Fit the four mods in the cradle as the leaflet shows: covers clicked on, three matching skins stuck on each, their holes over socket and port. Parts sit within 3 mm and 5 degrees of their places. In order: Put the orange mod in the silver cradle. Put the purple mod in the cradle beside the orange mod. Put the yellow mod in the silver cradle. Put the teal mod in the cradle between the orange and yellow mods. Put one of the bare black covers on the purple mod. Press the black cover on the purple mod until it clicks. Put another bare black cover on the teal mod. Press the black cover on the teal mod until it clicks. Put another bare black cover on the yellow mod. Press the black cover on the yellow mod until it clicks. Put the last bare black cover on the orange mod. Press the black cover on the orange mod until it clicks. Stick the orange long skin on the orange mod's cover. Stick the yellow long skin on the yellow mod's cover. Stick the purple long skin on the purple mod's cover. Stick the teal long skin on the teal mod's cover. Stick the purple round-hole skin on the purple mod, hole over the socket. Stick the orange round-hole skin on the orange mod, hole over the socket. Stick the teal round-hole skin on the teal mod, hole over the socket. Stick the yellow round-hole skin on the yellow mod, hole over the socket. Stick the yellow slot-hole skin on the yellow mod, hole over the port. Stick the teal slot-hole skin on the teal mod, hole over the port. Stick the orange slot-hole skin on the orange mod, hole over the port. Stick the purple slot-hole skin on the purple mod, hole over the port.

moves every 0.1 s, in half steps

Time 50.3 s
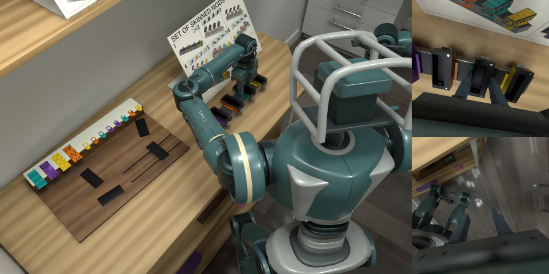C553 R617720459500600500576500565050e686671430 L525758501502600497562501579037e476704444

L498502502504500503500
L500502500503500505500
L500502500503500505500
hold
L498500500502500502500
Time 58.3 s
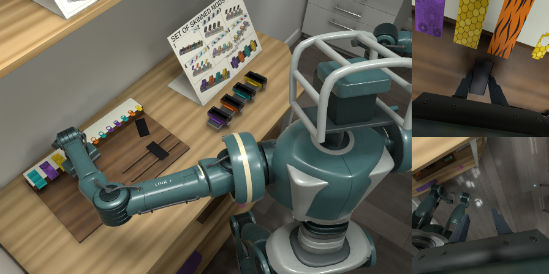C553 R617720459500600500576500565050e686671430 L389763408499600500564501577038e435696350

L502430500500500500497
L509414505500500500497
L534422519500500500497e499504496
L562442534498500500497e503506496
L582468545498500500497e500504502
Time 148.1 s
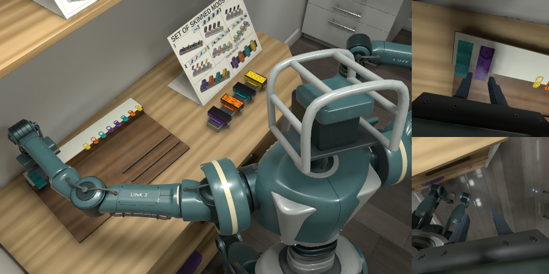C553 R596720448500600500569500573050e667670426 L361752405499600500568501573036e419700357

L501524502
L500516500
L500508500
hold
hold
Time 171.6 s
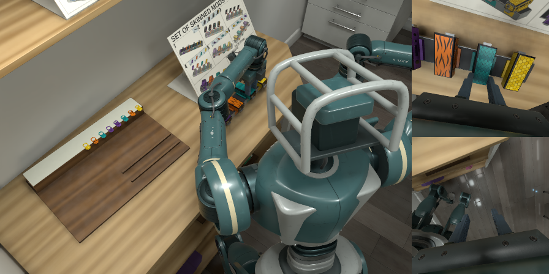C553 R596720448500600500569500573050e667670426 L531755497499600500561501579031e496701431

hold
L500500500500500500506
hold
hold
hold
L498498500
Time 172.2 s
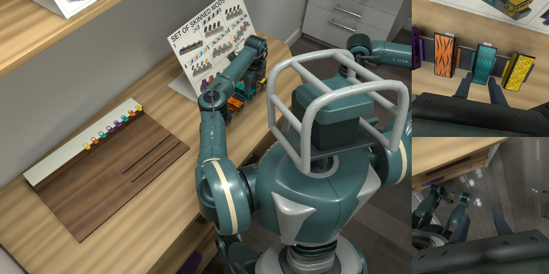C553 R596720448500600500569500573050e667670426 L531755497499600500561501579037e496701431

L498492500
L498490500500500500497
L500494500
L500498502500500500497
L500500500500500500497
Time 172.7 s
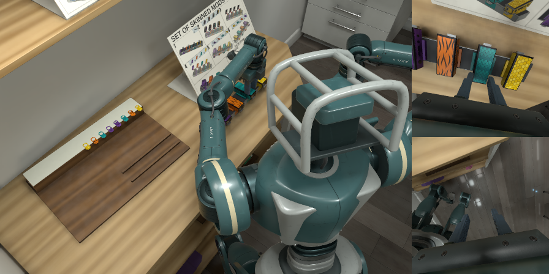C553 R596720448500600500569500573050e667670426 L530753497499600500561501579031e496700431

L500500500502500500497
L500500500500500500497
L500500500500500500497
L502500500500500500497
L500500500500500500497
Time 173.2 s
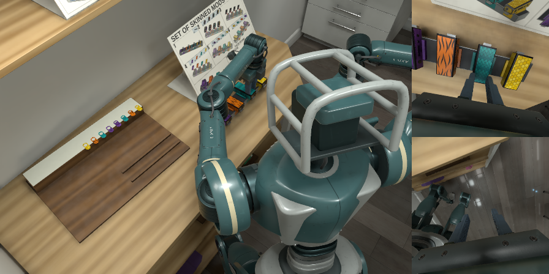C553 R596720448500600500569500573050e667670426 L530753497499600500561501579023e495700431

L500500500500500500497
L500500500500500500497
L500500500500500500497
L500500500500500500497
L500500500500500500497
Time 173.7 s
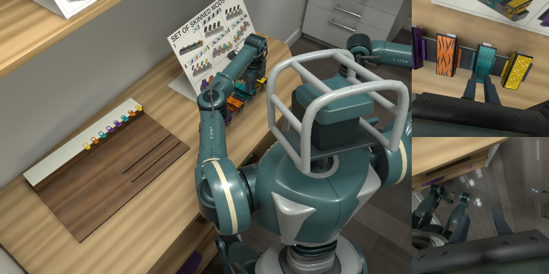C553 R596720448500600500569500573050e667670426 L530753497499600500561501579016e496700431

L500500500500500500497
L500500500500500500497
L500506500
L500514500
L500516500
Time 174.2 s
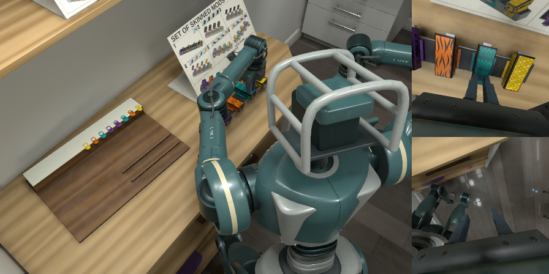C553 R596720448500600500569500573050e667670426 L530755497499600500561500579013e496701431

hold
L500504500
L500494500
L495490505
L484492513
L477496519
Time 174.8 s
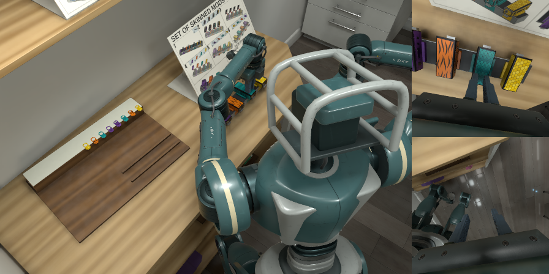C553 R596720448500600500569500573050e667670426 L529753498499600500561501579013e496700431

L476498521
L481504516
L492514506
L498516501
hold
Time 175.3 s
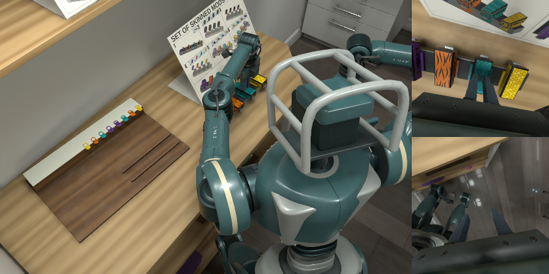C553 R596720448500600500569500573050e667670426 L525755501499600500562501579013e499700431

L500504500
L500494500
L493490504
L482490514
L479496519
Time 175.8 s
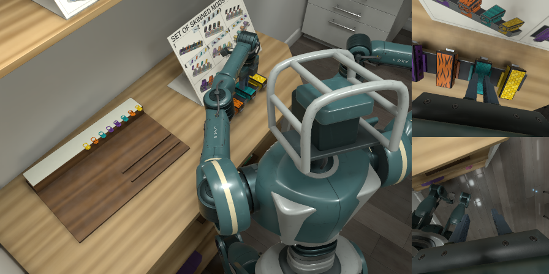C553 R596720448500600500569500573050e667670426 L523753502499600500561501579013e501699430

L483500516e555490494
L490500508e541494494
Le519498497
L500500502
L500500502
L500500502500500500500
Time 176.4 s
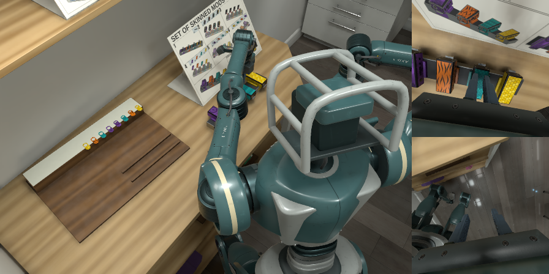C553 R596720448500600500569500573050e667670426 L521753504499600500561500579013e510698430

L500506500
L500516500e491508502
L500518500e487510503
hold
hold
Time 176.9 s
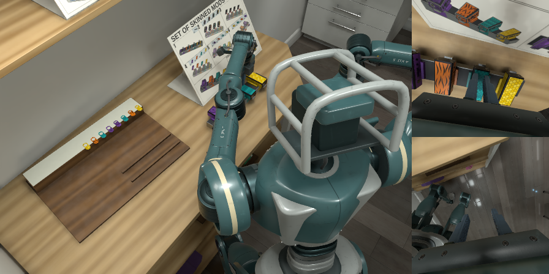C553 R596720448500600500569500573050e667670426 L521755504499600501562500579013e508698430

hold
L500496500
L498482500e487492503
L493466496
L486458488
L474464479500502500511
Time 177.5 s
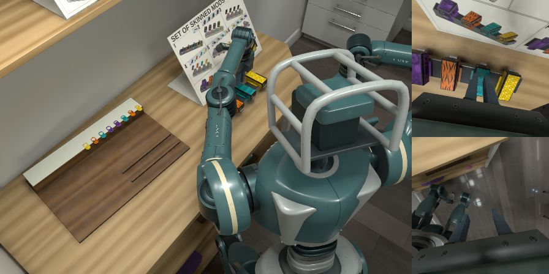C553 R596720448500600500569500573050e667670426 L519749503499600500561500579013e500697431

L459476467
L447486457
L437492449
L427496438498502500500
L418500432498504500500
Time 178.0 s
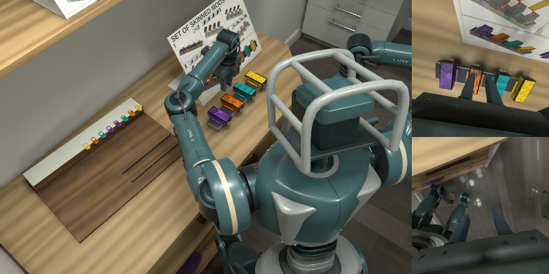C553 R596720448500600500569500573050e667670426 L505744491498600501563500578024e469698426

L414500433
L414502434498502500500
L411502438498502500500
L407502443
L403500450498502500500
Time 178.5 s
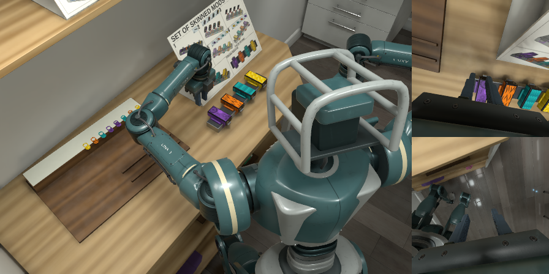C553 R596720448500600500569500573050e667670426 L481745474499600501564500577024e444700410

R487506503500500500503 L402500456498504500500
R465514508 L400500462
R439524513500498500500 L397502467500502500500
R417534518 L393502473500502500500
R406538521500498500500e408454561 L395500475
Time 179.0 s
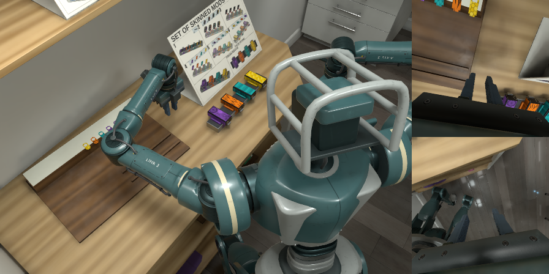C553 R584725451500600500568500573053e657663434 L454745464499600501566500575024e431700393

R402540520500496500500e398462559 L395500475500502500500
R402540520 L395500473
R402540520501498502500 L395500475500502500500
R401536522501498502500 L395500475
R399534522501496502500 L395500475500502502500
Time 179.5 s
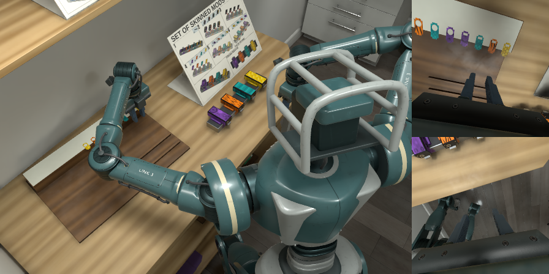C553 R559735457500600500566500575053e629658449 L426745457500600501567500574024e425700382

R398530521 L397504476
R398524521500498500500e395510523 L403512477
R397518523500498500500e397514517 L424524481500502500500
R395514523501496502500e401520510 L454534488
R395510523 L481530495
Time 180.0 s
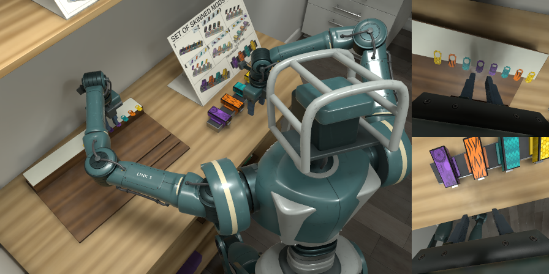C553 R531742462500600500564500577053e601662455 L404749451500600500569500573024e424700379

R397510523500498500500 L494516499
R397510523500498500500
R398512521500496502500
R413514519
R439520513502498500500
